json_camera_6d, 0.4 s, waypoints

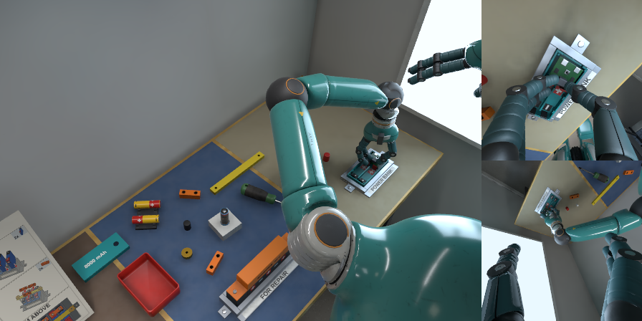R 412 -154 837, -23 26 94, -96 -21 -18, 126, tips 0 -75 146, 12 74 147, -12 74 147. L 392 -3 1234, 9 68 73, 96 14 -24, 14, tips 0 13 145, 12 -12 145, -12 -24 146. Base. Camera 1766, 0 -66 -75
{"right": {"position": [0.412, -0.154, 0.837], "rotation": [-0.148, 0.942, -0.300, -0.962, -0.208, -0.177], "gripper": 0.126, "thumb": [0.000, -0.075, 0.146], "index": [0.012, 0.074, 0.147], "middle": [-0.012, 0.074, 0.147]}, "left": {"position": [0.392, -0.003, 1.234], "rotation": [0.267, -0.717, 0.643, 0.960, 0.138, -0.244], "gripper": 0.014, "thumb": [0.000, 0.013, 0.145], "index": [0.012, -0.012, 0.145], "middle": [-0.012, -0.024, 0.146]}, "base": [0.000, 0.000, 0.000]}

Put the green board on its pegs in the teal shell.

{"right": {"position": [0.412, -0.154, 0.837], "rotation": [-0.148, 0.942, -0.300, -0.962, -0.208, -0.177], "gripper": 0.126, "thumb": [0.000, -0.075, 0.146], "index": [0.012, 0.074, 0.147], "middle": [-0.012, 0.074, 0.147]}, "left": {"position": [0.393, -0.001, 1.237], "rotation": [0.266, -0.717, 0.644, 0.960, 0.138, -0.244], "gripper": 0.000, "thumb": [0.000, 0.008, 0.144], "index": [0.012, -0.007, 0.144], "middle": [-0.012, -0.024, 0.146]}, "base": [0.000, 0.000, 0.000]}
